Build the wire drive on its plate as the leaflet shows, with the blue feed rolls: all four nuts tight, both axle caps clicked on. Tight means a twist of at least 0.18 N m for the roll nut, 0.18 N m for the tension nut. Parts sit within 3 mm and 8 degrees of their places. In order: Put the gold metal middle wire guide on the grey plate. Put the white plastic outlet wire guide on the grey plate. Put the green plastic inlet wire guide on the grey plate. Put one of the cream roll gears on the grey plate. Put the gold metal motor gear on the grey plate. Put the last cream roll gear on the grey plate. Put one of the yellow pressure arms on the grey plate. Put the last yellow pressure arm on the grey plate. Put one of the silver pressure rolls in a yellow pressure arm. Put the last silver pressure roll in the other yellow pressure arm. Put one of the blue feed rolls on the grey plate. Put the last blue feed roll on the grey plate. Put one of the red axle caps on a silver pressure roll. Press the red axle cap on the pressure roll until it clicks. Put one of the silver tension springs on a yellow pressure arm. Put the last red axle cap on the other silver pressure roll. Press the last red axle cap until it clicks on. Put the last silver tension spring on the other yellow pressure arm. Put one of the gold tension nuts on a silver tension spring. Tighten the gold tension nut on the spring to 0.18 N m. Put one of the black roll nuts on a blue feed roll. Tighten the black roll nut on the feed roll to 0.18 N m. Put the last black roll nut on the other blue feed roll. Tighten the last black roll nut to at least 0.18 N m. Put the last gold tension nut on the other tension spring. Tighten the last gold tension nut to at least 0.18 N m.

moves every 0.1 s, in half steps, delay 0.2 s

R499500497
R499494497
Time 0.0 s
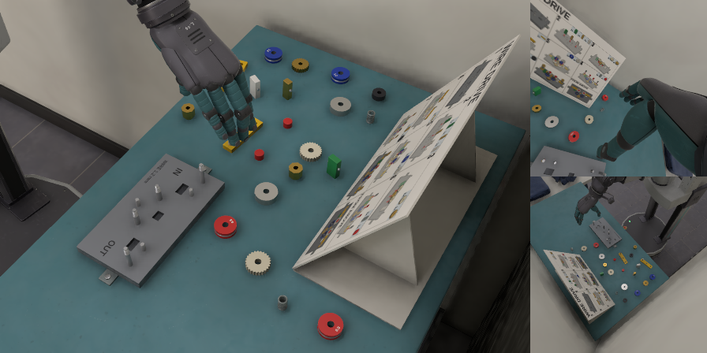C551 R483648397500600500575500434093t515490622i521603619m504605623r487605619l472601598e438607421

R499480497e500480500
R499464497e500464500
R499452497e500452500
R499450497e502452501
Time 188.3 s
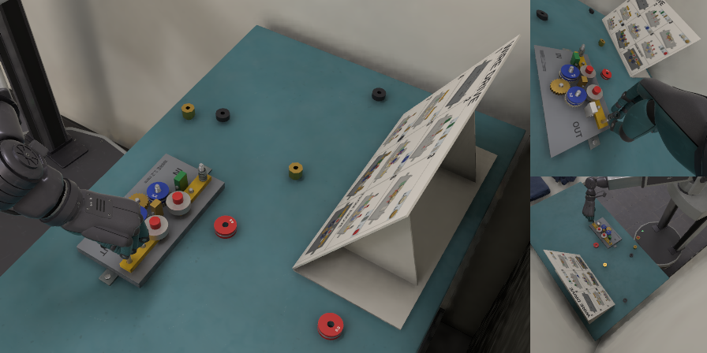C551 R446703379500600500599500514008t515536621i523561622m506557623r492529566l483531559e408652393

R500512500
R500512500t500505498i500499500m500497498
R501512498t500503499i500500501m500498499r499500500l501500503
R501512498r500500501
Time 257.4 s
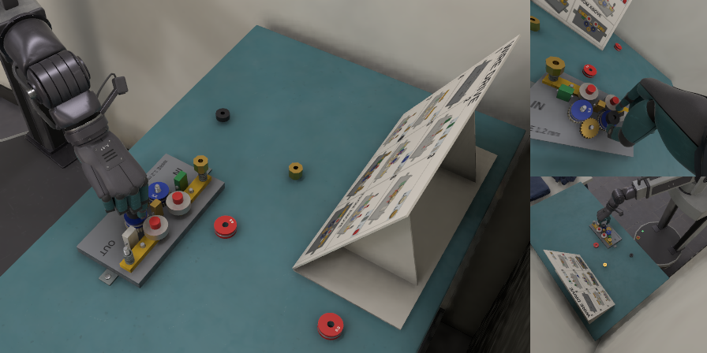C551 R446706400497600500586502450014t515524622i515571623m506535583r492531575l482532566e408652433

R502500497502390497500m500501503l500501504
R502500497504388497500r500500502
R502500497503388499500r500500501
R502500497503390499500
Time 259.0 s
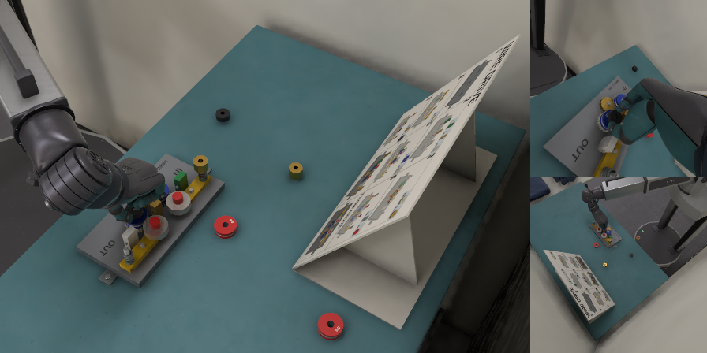C551 R447708400500600500548501588005t515529622i516565623m506534583r491530575l483531566e424656394

R500500500500602500500m500499496r500499496l501499496
R498500499500608500500m500499496r500499496l500499496
R500500500498610499500m500499496r500499496l500499496
R500500500497612501500t504517494m500499496r500499496
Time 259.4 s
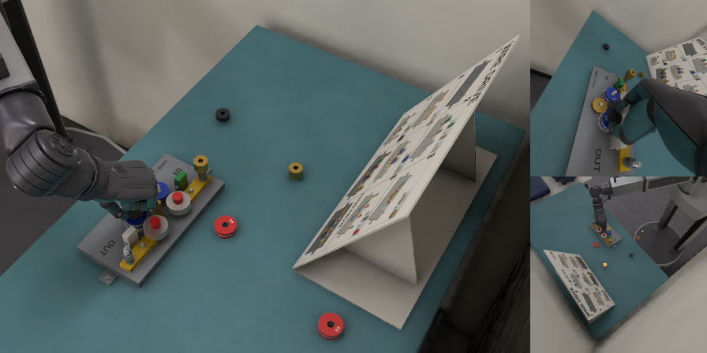C551 R447708400499600500594501534004t514530622i517565623m506533578r491529571l483531561e411655406

R500500500497610501500m501499496r500499496l501500497
R498500499498610499500t505517494m501499496r500500496
R500500500498608499500
R500500500497604501500m500500497r500500497
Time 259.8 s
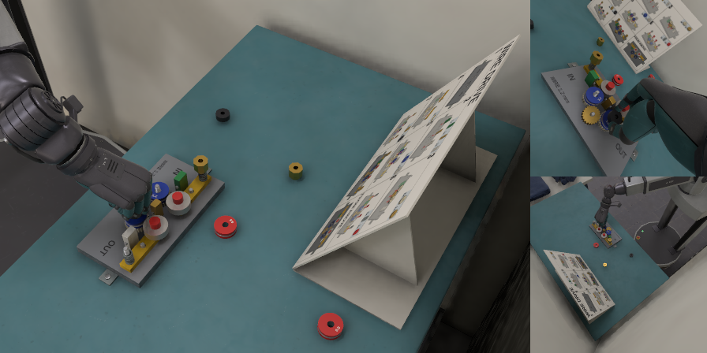C551 R446708400499600501590501456003t515530622i517566623m507532573r492528567l484530557e406655426

R502500501497602501500
R502500501497602501500
R502500501499604502500
R503500499499608502500
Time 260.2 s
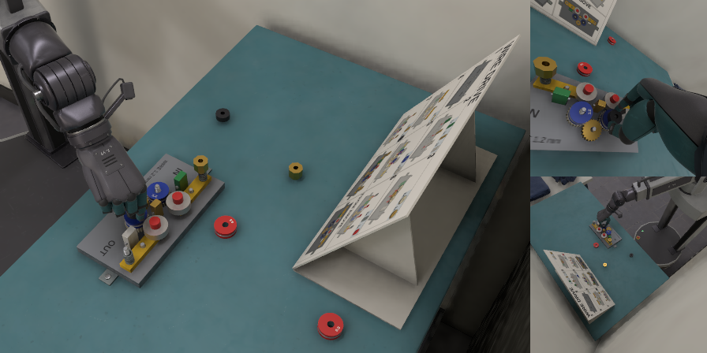C551 R446708400500600502545501411003t515530622i517566623m507532571r492528566l484531557e414654440

R503500499498610503500
R501500498498610503500
R501500498498604503500
R501500498501566503500
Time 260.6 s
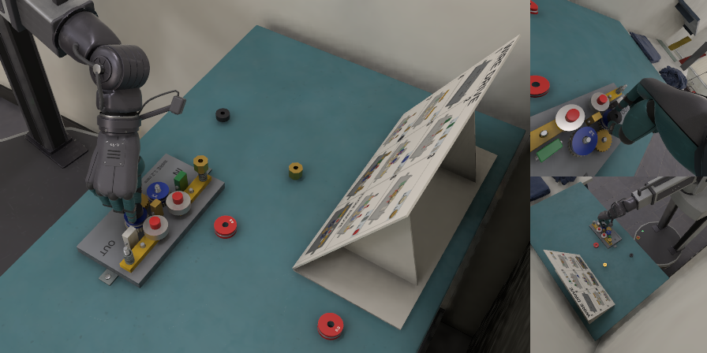C551 R446708400501600501460501408003t516530622i517566623m507532571r492528566l484530557e432655443

R501500498501526503500
hold
hold
R501500498
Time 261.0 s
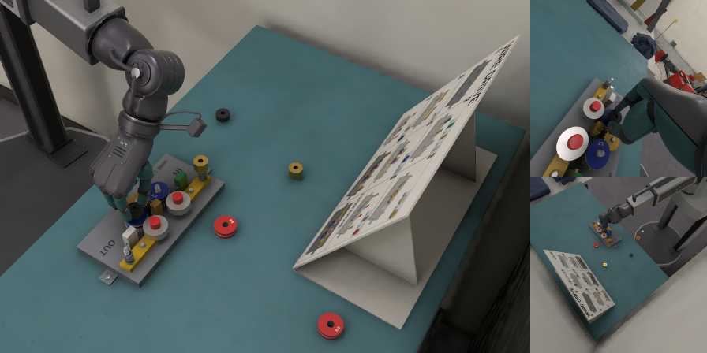C551 R446708400500600500442500419003t516530622i516566623m507532571r492528566l484530557e440655440

hold
hold
R501502498
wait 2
R501492498t503512496i501487497
R501486498500496500500t501504499i500495499r500500499
R501486498500478500500t500499500i500501500r500500501
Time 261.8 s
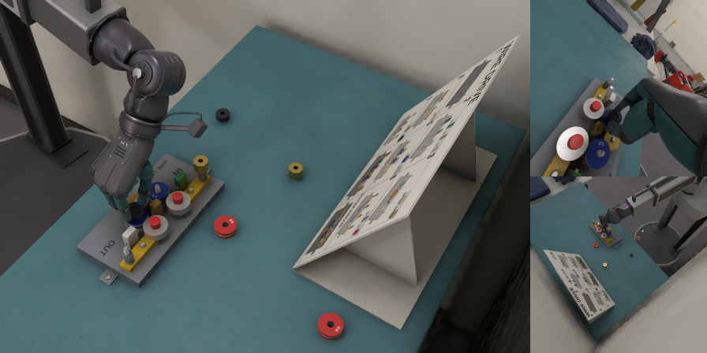C551 R447708400500600500442500418004t516530622i516566623m507532571r492528566l484530557e440655440

R500490500500456500500r499500500
R498496499501428498500t500499500r500500499
R499500497501406498500t499498500i500501500r500500499
R498500499501396498500t499496500i500503500
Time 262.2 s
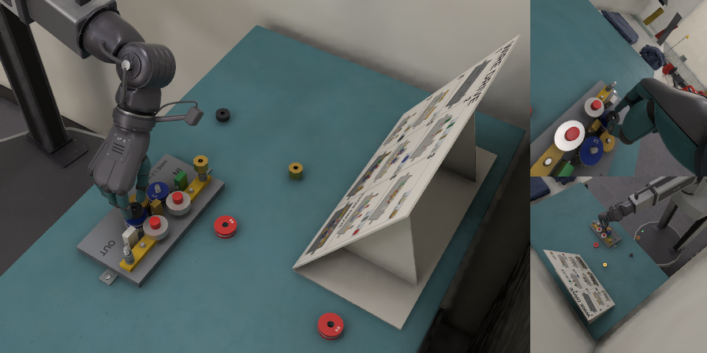C551 R447706400500600501478501402005t516529622i516567623m507532571r492528566l484530557e433653443

R500500500499394497500t500496500
R498500499499396497500t500496500m500500504r500500503l499500505
R497500496499398497500i499501500m499502511
R497500496499398497500i499501500m499503513r499503506l499501510
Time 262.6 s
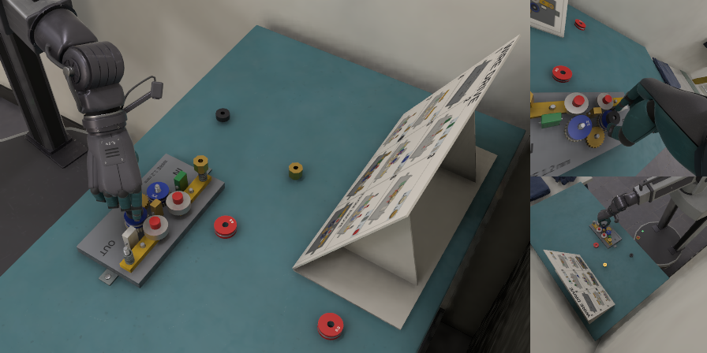C551 R447706400498600501543502410010t515525622i516570623m507532571r492528567l484530557e415653441

R500500496501398498500m499503510r499502506l500501506
R500500496501396498500m500503506r500502506
R502500497502394497500m500501503r500501503l500501502
R501500498504394497500m500501502r500501503l500501502
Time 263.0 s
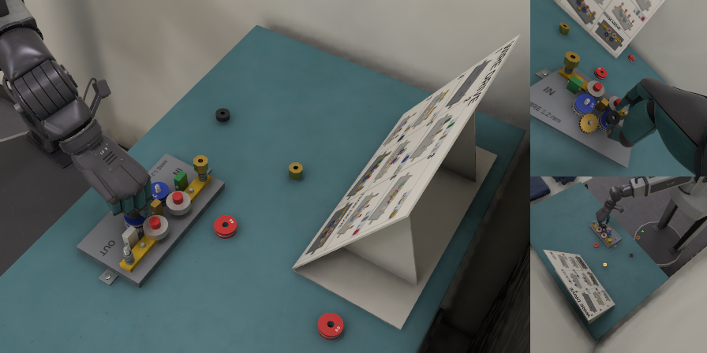C551 R446706400498600499593502463013t515524622i515571623m506535584r491530575l482531565e407653427

R501500498504392497500l500501505
R499500497503392499500m500501501l500501504
R501500498503392499500
R501502498502392501500
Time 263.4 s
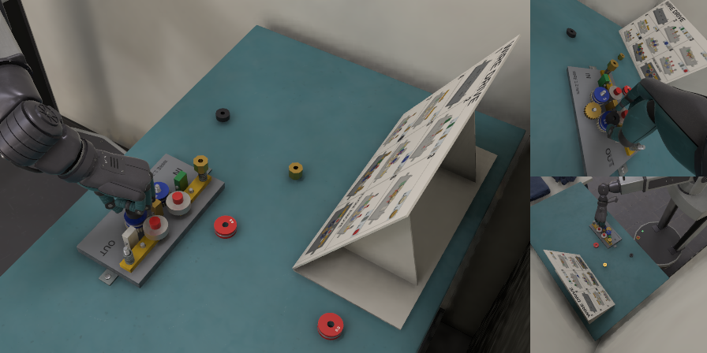C551 R446706400499600498592501539014t515524622i515571623m506536586r491531578l482532569e410653408

R501502498503396502500i500501500l500500501
R501508498503428502500t500504500i500497500
R501516498503468502500t500507501i500494500
R500514500t500510500i501490499
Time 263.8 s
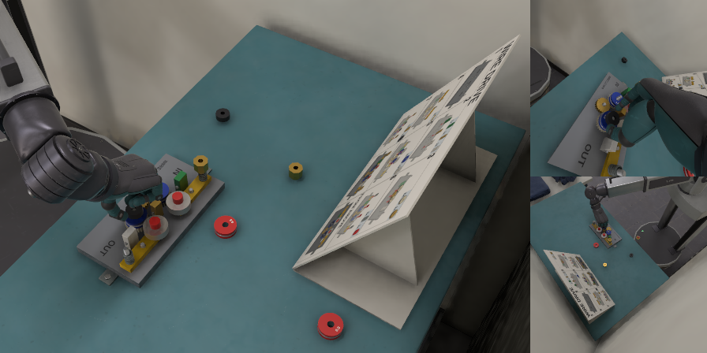C551 R447707400500600498547501588014t515525622i515571623m506536587r491531578l482532570e423654395

Rt500506500i501494499
R501502498t501511496i502489498m500499498r500499497l500500499
Rt503524489i504476493m500498496r500499496l501499497
Rt504533483i506466487m500498496l502499496
Rt504532484i505467487m500498496r500499496l502499496
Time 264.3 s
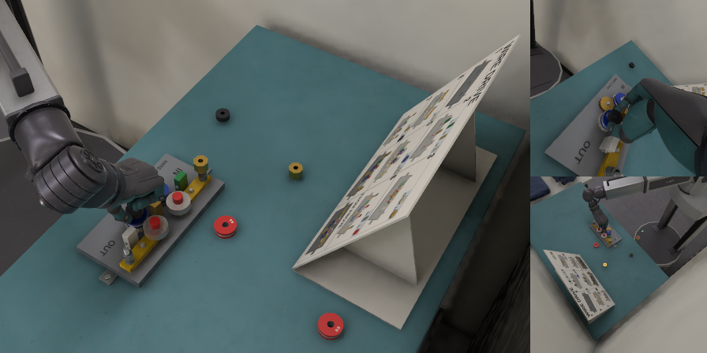C551 R447708400500600499544501590006t516529622i516566623m506536586r491531578l482532569e424656394

R500500500500502500500t504533484i505465486m500498496r500499496l502500496
R500500500500516500500m500498496r500499496l501499496
R501500498500538500500m500499496r500499496l501499496
R501500498500566500500i506466486m500499496r500499496l500499496
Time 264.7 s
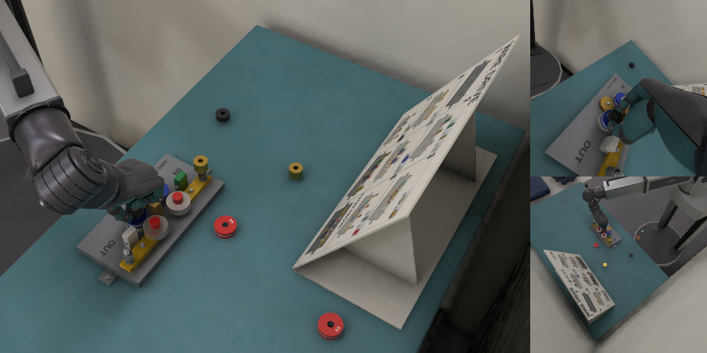C551 R446708400500600499546501589004t515530622i515565622m506533581r492530573l484531564e423656395

R501500498500588500500m500499496r500499496
R500500500498598499500m500499496r500499496l500500498
R500500500498602499500m500499496r500499496l500501498
R500500500498602499500
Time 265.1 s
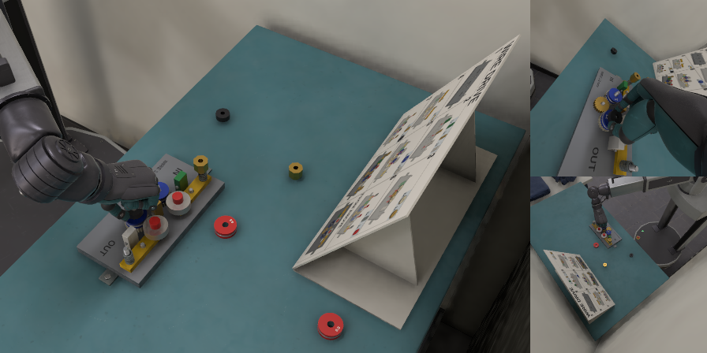C551 R447709400499600500588501547003t514530622i517564623m507532576r492529569l483530559e412656405

R499500497498602499500t507533483m500500497r500500496
R499500497498602499500
R498500499497604501500
R500500500497602501500m500501498r500501497l501500500
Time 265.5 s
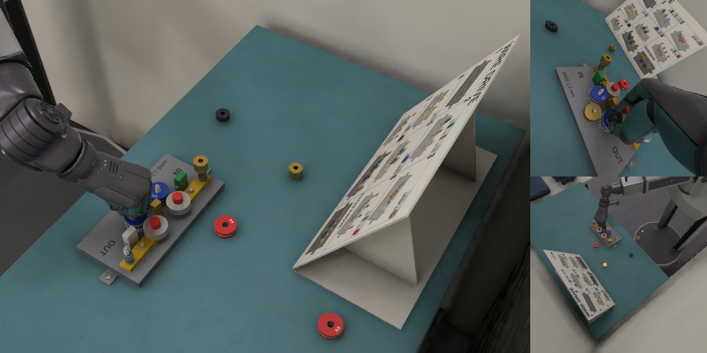C551 R447709400499600501597501475002t515531622i517565623m507532572r492528566l483531557e406655423

R500500500497602501500
R502500501499602502500
R502500501499600502500
R501498498499592502500
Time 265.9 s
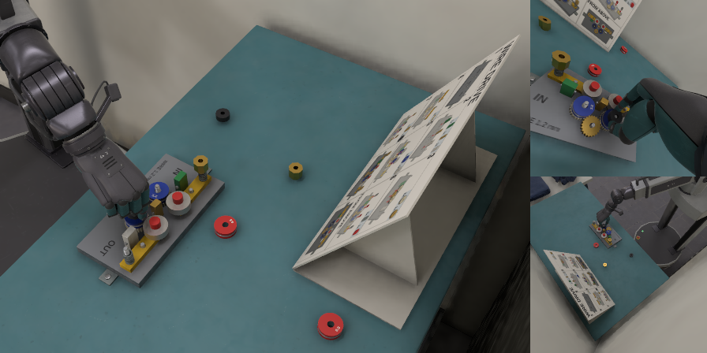C551 R446709400500600501561501421003t515531621i517565623m507533570r492529564l483531556e412655439

R501498498498582503500
R501500498498568503500
R501500498498558503500
R498500499501554503500t508532484l500500501
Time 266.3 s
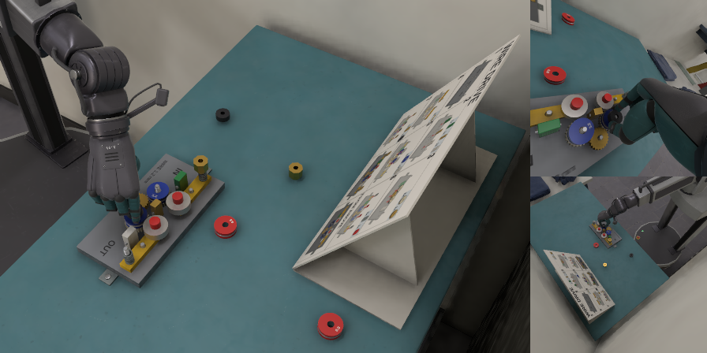C551 R447709400501600501502501400003t514531621i517565623m507533570r492529564l483531556e425655444

R498500499501554503500
R500500500501554503500
R501500498501552503500
R499500497502552501500
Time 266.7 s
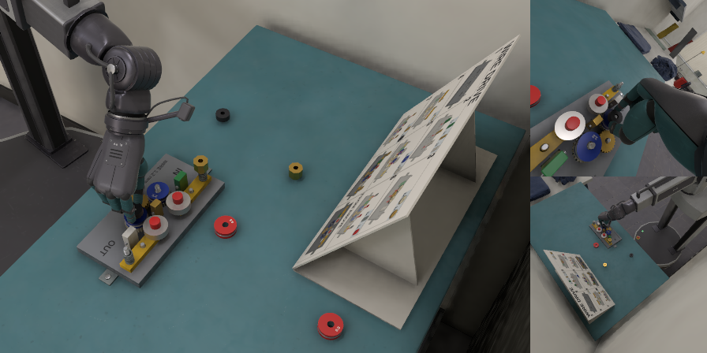C551 R447709400501600500459500409003t514531621i517565623m507533570r492529564l483531556e435655442

R498500499502552501500t510532484
R498500499502554501500
R500500500502554501500t512532483i504466486
R500500500502552501500
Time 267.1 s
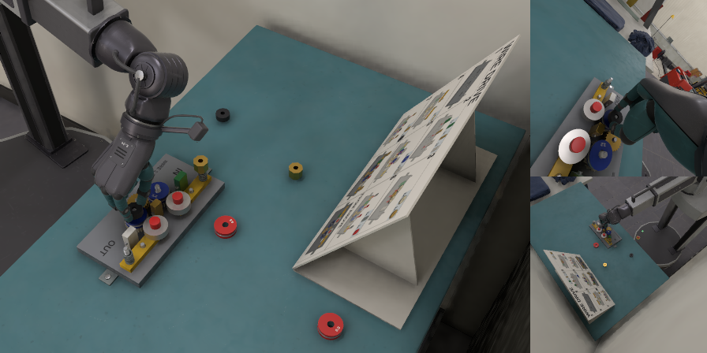C551 R447709400501600500428500431003t512531621i518565623m507533570r492529564l483531556e445656437

R500500500502552501500
R500500500502542501500
R500500500502528501500t514533483
R500500500500520500500
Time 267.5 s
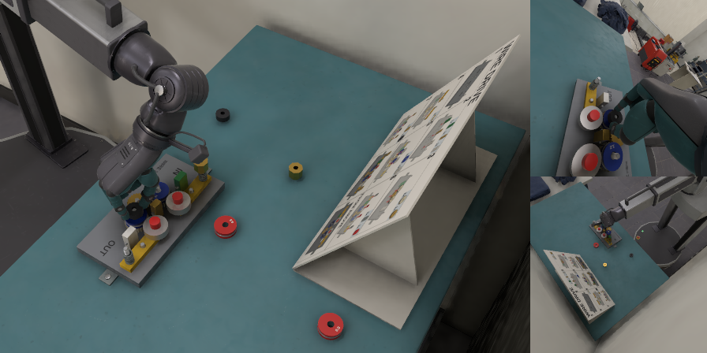C551 R447709400500600500409500458003t511531621i518565623m507533570r492529564l483531556e451656430

R500500500500518500500
R500500500501518498500
R500500500500494500500t516533483
hold
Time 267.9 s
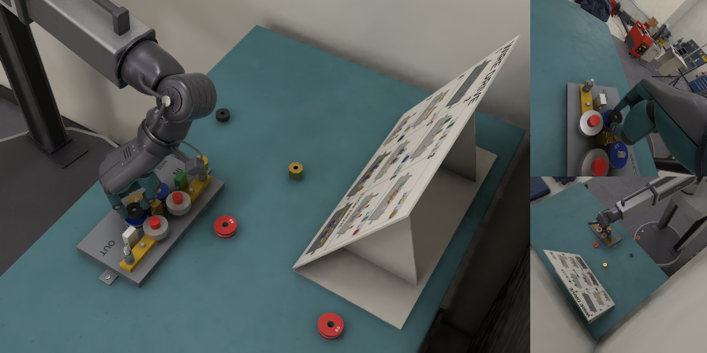C551 R447709400500600500404500471003t511531621i518565623m507533570r492529564l483531556e453656427

Rt517533482
R501500498
hold
Rt509518493i501482495r500500499
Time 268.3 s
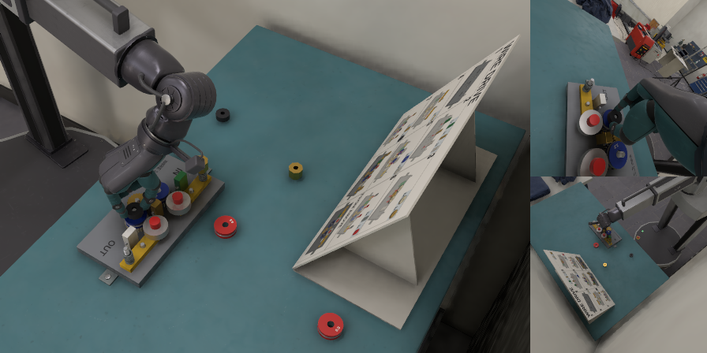C551 R446709400500600500406500466003t513531621i518565623m507533570r492529564l483531556e452656429

R501498498t499500500i500499500r500499500l501500500
R501498498503502499500t500499500i500501500r499500500l500500499
Rr500500499l499500500
R500492500500500500500t501499500i500500499r500501500l500500501
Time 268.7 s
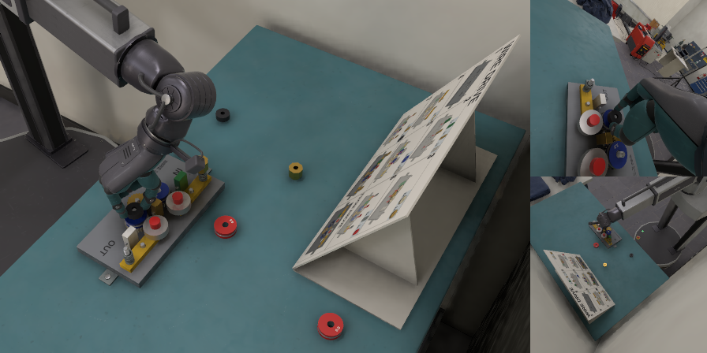C551 R447708400500600500406500467006t511529622i518567623m507533570r492528564l483531556e452656428

R502484501500496500500t501499500i500500499l500500501
R505468507500488500500t501495500i500504500m500500501r500500501l501500501
R509448517500474500500t502490500i499510501m500501508r500500505l501500505
R514450528500460500500t502492500i498509500m500502509r500499506l500501509
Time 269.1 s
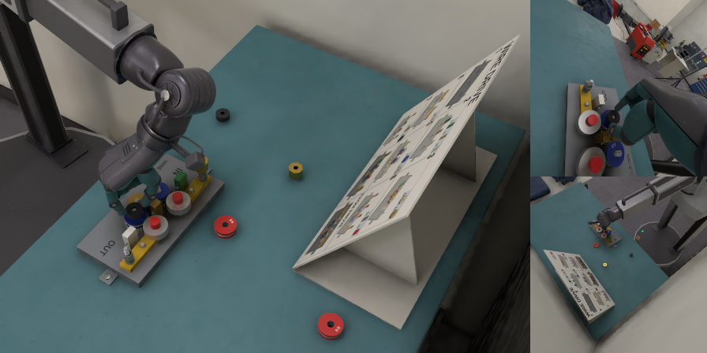C551 R447705401500600500407500463008t512528621i518568622m507533570r492529565l482531557e452653430

R518468538500446500500i498505500m500502509r499502509l500500507
R522488542500438500500t501499500i498500499m500503508
R523496545500434500500i499498500m500501506r499502505l500500505
R525500546500432500500m500501505
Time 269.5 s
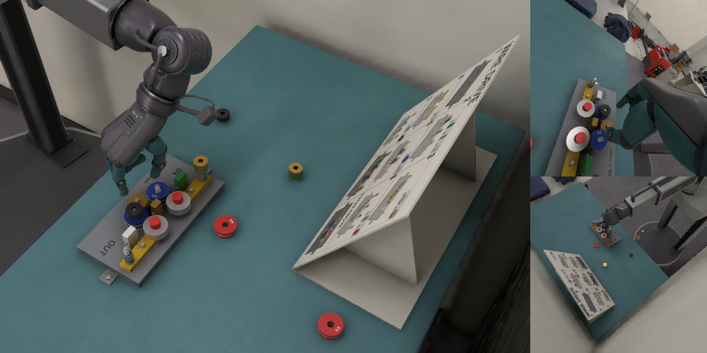C551 R451697409500600501431500428021t514520621i515576623m507535582r491530574l483531564e448646444

R524500548501430498500t501501500m500501504r500501503l500502506
R525500549501430498500
R524500548499432497500l500501502
R524500548499432497500l500501501
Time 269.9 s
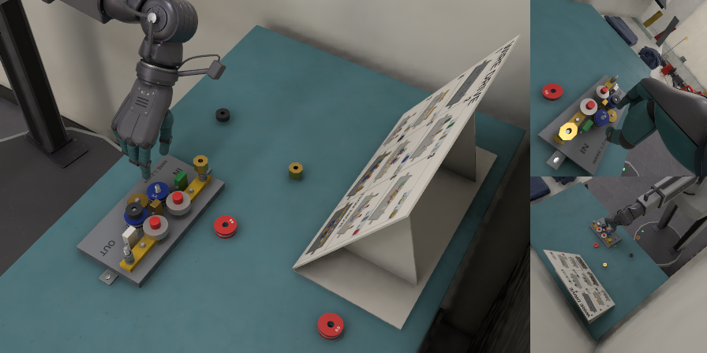C551 R456697418499600501469500405020t515520622i515575623m507536586r491532578l482532570e440646458

R523500545501432498500
R527502542501432498500
R533502539501434498500l500500501
R540500539501432498500
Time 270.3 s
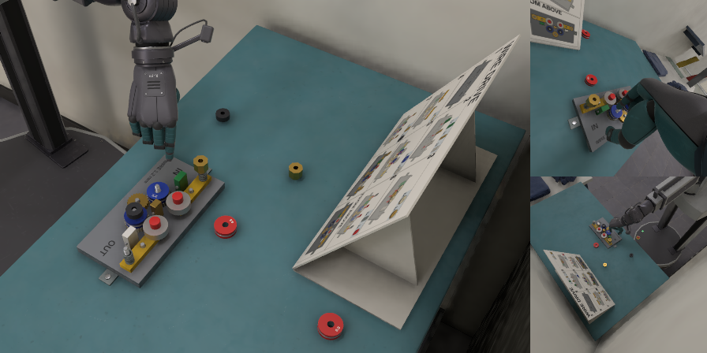C551 R461697428499600500518500402020t515521622i515575623m507536587r491532578l482532570e432646467

R544500536501430498500
R542500535501430498500
R539502538503432499500
R532502541503432499500
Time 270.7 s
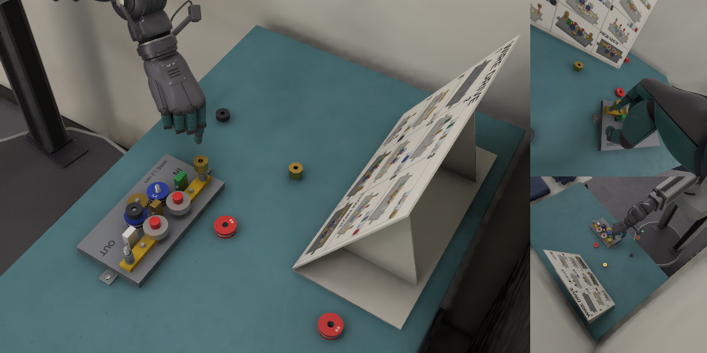C551 R471697438499600499568500427020t515521622i515575623m507536587r491532578l482532570e429645469

R524500543504432497500
R517500548504432497500
R509500553503430499500
R506502558503430499500
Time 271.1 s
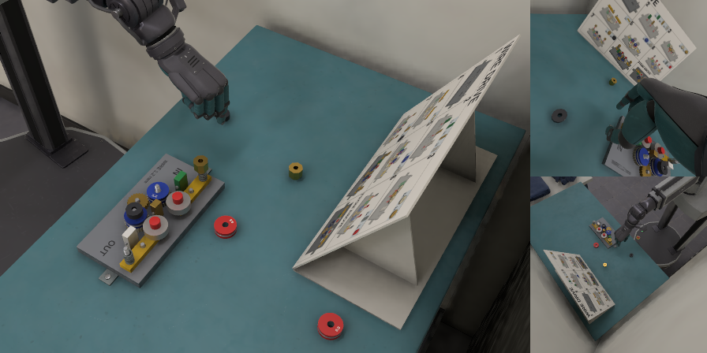C551 R475697447499600499592500462020t515521622i515575623m507536587r491532578l482532570e428645467

R506502558503432499500
R507508552504436500500
R512520544504442500500
R515538531504452500500
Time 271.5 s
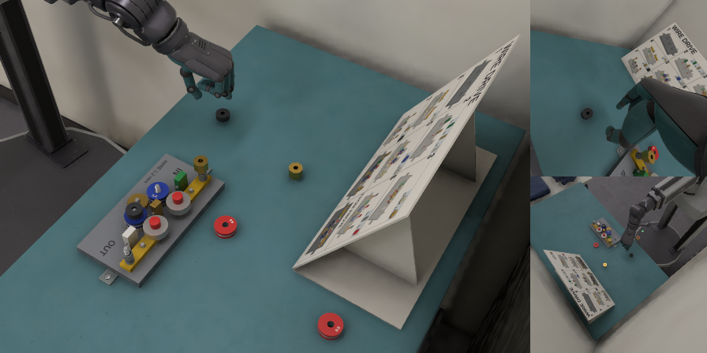C551 R477698459499600498599501510020t515521622i515575623m507536587r491532578l482532570e429646466

R512556523504464500500
R507556513504478500500
R503538506503490499500
R502518501500496500500
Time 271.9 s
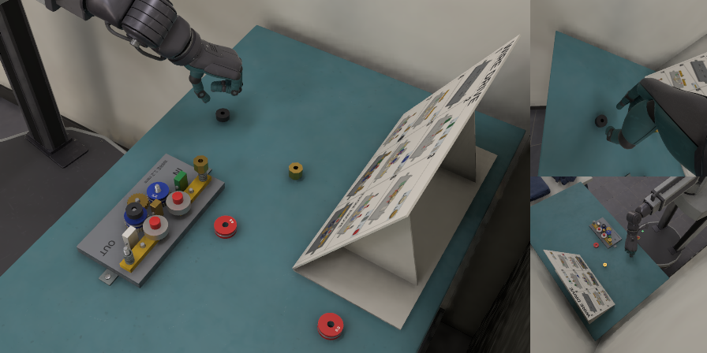C551 R479708465500600499593501537020t515521622i515575623m507536587r491532578l482532570e434654464

hold
hold
hold
R498510499
R497522501
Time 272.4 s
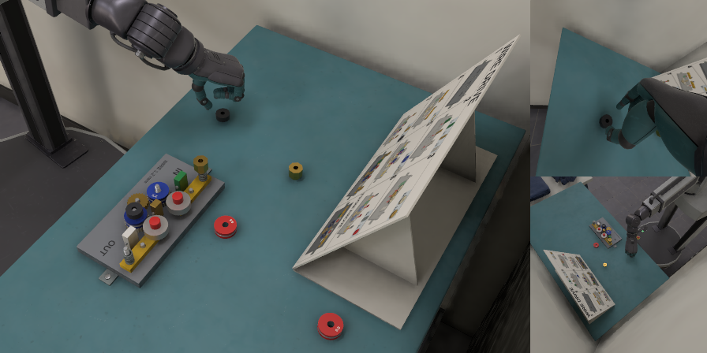C551 R480710465500600499592501539020t515521622i515575623m507536587r491532578l482532570e435656464

R497534501
R498538499i500499500
R499532497t500504500i500495500
R499518497t500508501i500492500
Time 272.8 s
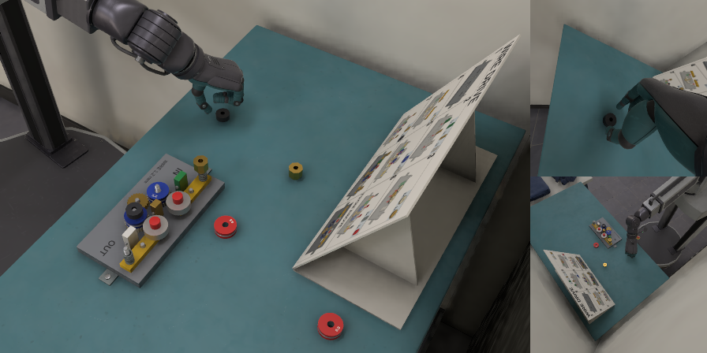C551 R479715465500600499592501539020t515521622i515575623m507536587r491532578l482532570e434661464

Rt500511500i501490499
Rt500511500i501489499
Rt500505500i500499500
Rt500503498i500496499m500499499r500499498l501500499
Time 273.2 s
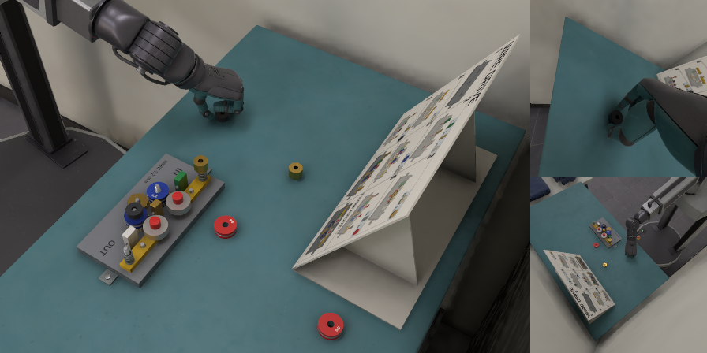C551 R479719465500600499592501538008t515528622i516566623m507536587r491532578l482532570e434663464

Rt501507497i501491499m500498496r500499496l501499497
Rt502509496i502487497l502499496
Ri502489498m500498496r500499496l502499496
Rt501511497i501488498m500498496r500499496l502500496
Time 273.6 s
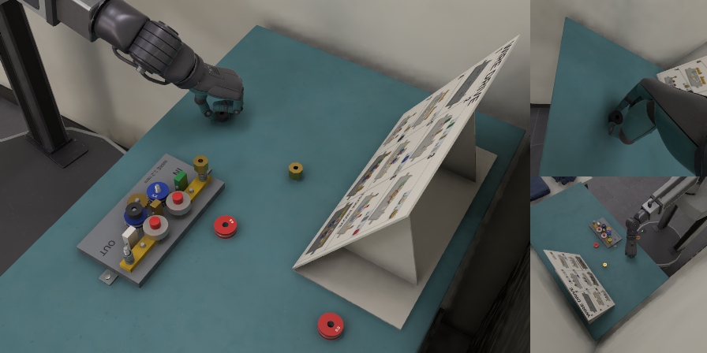C551 R479719465500600499592501538006t515529622i515566623m507535584r492531576l482531568e434663464

R499498497t501512497m500498496r500499496l501499496
R498488492500498500500i501489498m500499496r500499496l501499496
R492472482500492500500m500499496r500499496l501499496
R482444458502480501500t501513496m500499496r500499496
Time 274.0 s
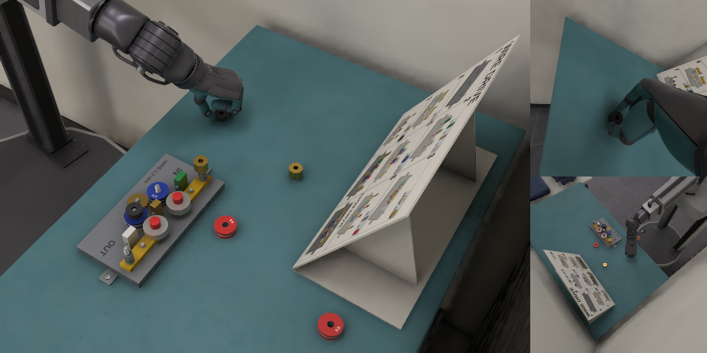C551 R479718465500600499592501539005t515528622i515564622m507533579r492530572l484530562e434662464

R471424433502466501500m500499496r500499496l500500498
R456428402500452500500m500499496r500499496l500501498
R447448381500440500500
R442472371502434501500t502513496m500500497r500500496l500501499
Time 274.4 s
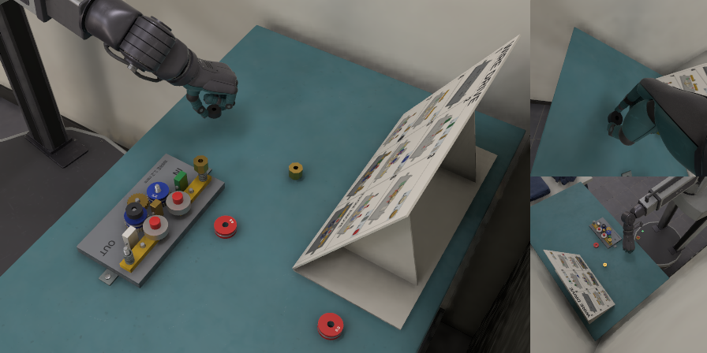C551 R474706455500600499584501555005t515528622i515564622m507532575r492529569l484530559e433652449

R442492371502434501500
R446500380501438503500
R451502390501442503500m500501498r500500497
R461502414499454502500
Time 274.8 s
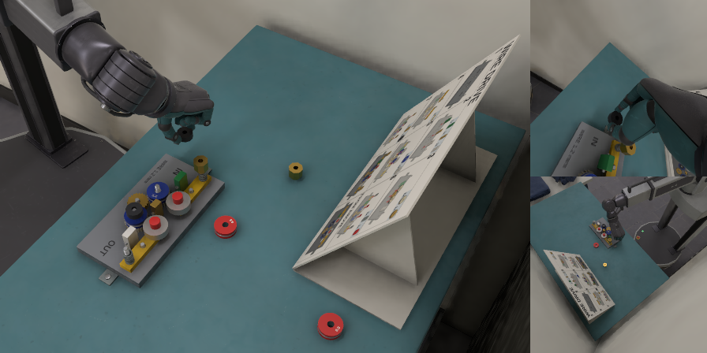C551 R461701427501600500546500589005t515528622i515564622m507532572r492529565l483531557e434649419

R471506438499468502500
R483512465499482502500
R492516482499490502500
R498514492
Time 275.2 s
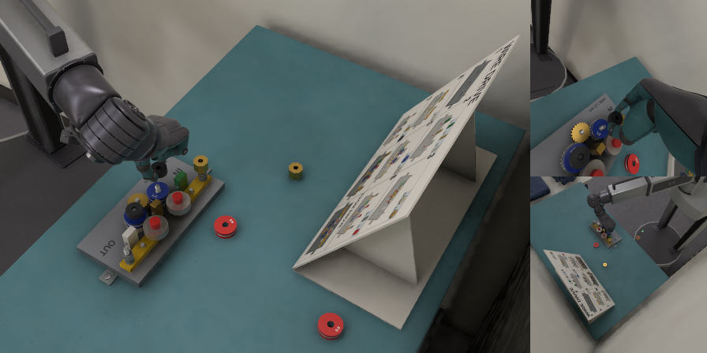C551 R454702413501600500523500597005t515528622i515564622m507533570r492528564l483531557e435650405

hold
hold
hold
hold
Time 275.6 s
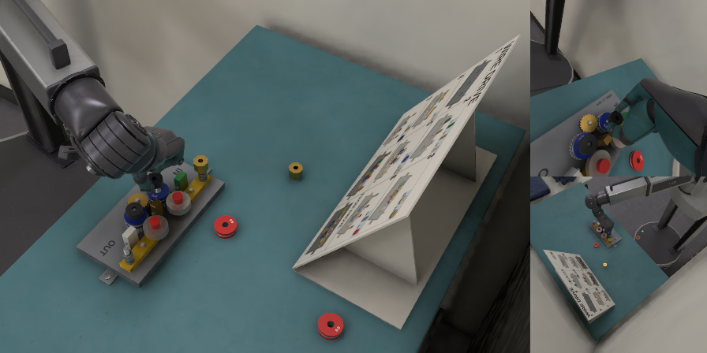C551 R454704412500600499521501598005t515528622i515564622m507533570r492528564l483531557e436652404

R500502500
R502504501
R502506501
R500508500
R500510500
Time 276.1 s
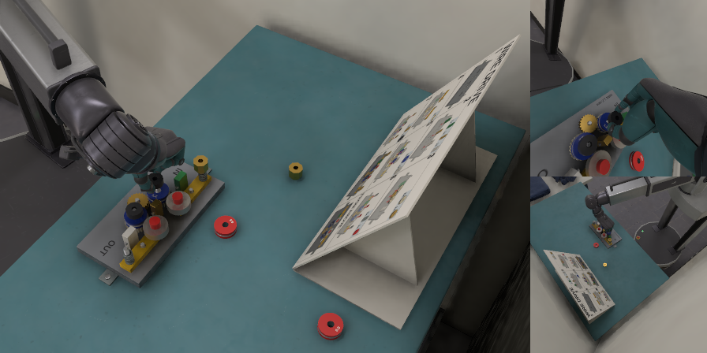C551 R454704413500600499521501598005t515528622i515564622m507533570r492528564l483531557e436652404

R500512500
R500512500
R499512497
R499508497
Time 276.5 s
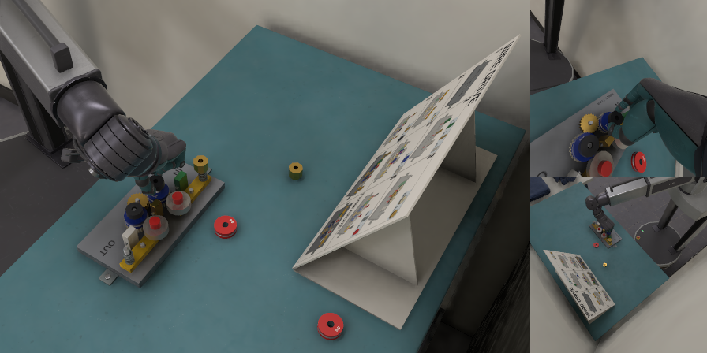C551 R454707413500600499521501598005t515528622i515564622m507533570r492528564l483531557e436654404

hold
hold
R499500497
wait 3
Rt503512496l501500500
R499500497500506500500
R499500497502524501500
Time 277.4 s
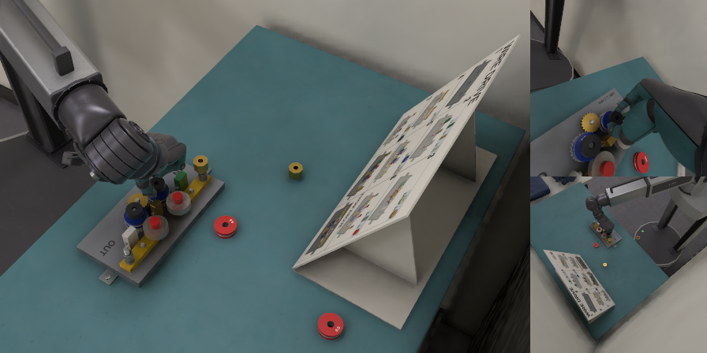C551 R454708413500600499521501598005t515529622i515565623m507533570r492528564l483531557e436655404

R499500497502548501500
R499500497502576501500
R500500500500598500500
R498498499500606500500
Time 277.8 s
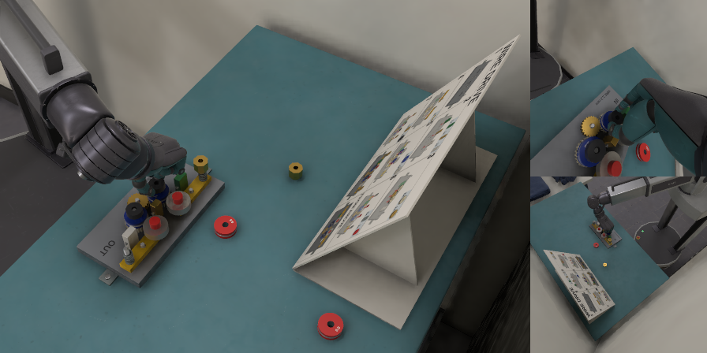C551 R454708413499600500551500586005t515529621i515565623m507533570r492528564l483531556e428655407

R499498497498608499500
R499500497498608499500
R498498499498608499500
R498498499498608499500
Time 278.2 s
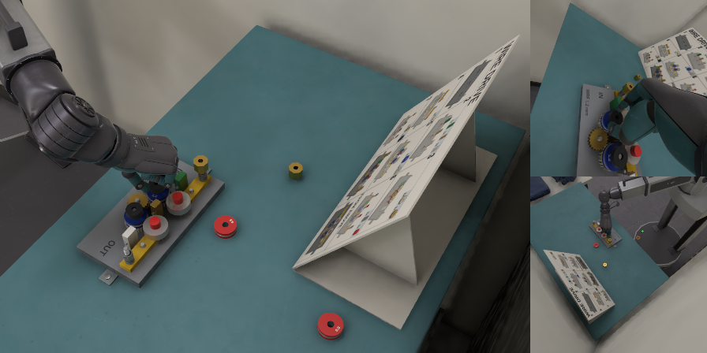C551 R454708413499600501597501526005t515529621i515565623m507533570r492528564l483531556e414655422

R499498497498608499500
R499498497498604499500
R498498499496600500500
R500498500497598501500
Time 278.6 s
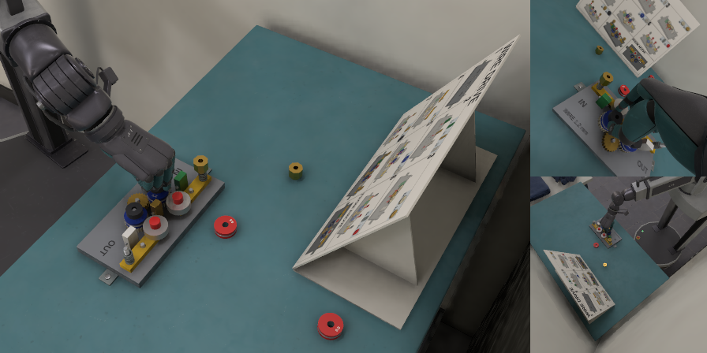C551 R455708413500600502583501444004t516530621i515566623m507533570r492528564l483531556e412654440

R500498500497598501500t501510497
R501500498497600501500
R499500497497604501500
R499500497499608502500
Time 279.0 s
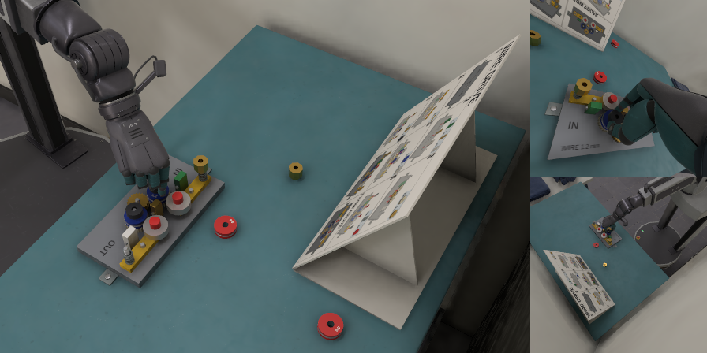C551 R455708413501600501535501406004t516530621i515566623m507533570r492528564l483531556e422654453

R499500497499608502500
R499500497499596502500
R499500497501578503500
R501500498501550503500
